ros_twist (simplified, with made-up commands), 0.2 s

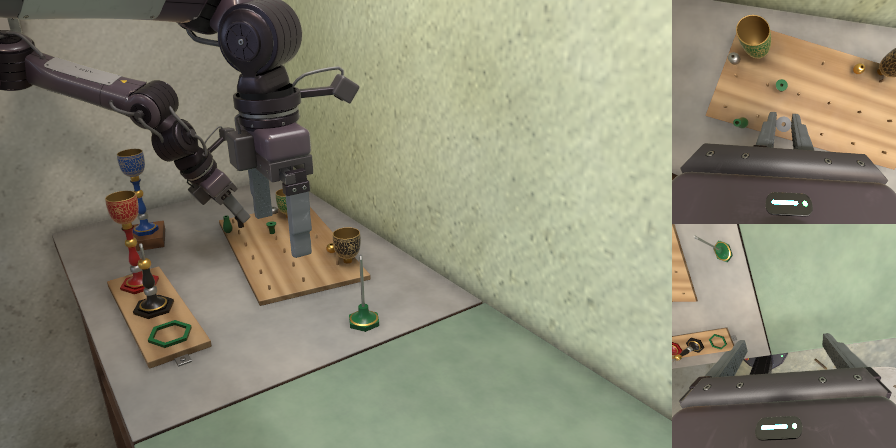R 527 -263 1111, 0 0 -100, 0 -100 0, 110. L 625 284 899, 51 5 -86, 11 -99 1, 21. Base. Camera 320 -886 1406, 37 83 -42, 90 -43 -6

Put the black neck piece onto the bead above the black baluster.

right_twist: {linear: {x: 0.000, y: 0.000, z: 0.000}, angular: {x: 0.00, y: 0.00, z: 0.00}}
right_gripper: {position: 0.110}
left_twist: {linear: {x: -0.075, y: -0.054, z: 0.194}, angular: {x: 0.03, y: 0.01, z: 0.08}}
left_gripper: {position: 0.015}
cmd_vel: {linear: {x: 0.000, y: 0.000}, angular: {z: 0.00}}
